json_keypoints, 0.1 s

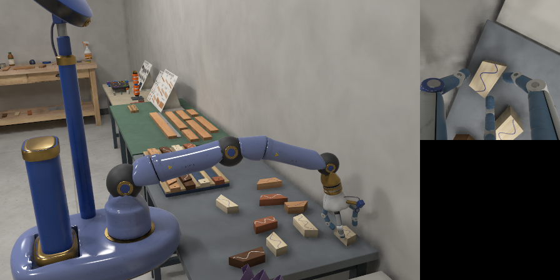R 759 -152 45, 25 -6 -97, -96 7 -26, 62, tips 0 -49 147, 29 17 147, -29 17 147. Base. Camera -63 -1213 807, 30 90 -32, 94 -33 -3
{"arm": {"points": [728.6, -145.2, 161.0, 798.1, -154.9, 55.5, 719.4, -149.3, 34.7], "thumb": [0.0, -48.8, 147.0], "index": [29.5, 17.1, 146.8], "middle": [-29.1, 16.7, 146.7]}, "base": [0.0, 0.0, 0.000]}

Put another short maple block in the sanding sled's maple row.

{"arm": {"points": [727.8, -145.1, 144.2, 797.6, -154.8, 38.8, 718.7, -149.2, 17.8], "thumb": [0.0, -49.0, 147.0], "index": [29.3, 17.1, 146.9], "middle": [-29.0, 16.7, 146.8]}, "base": [0.0, -0.2, 0.000]}
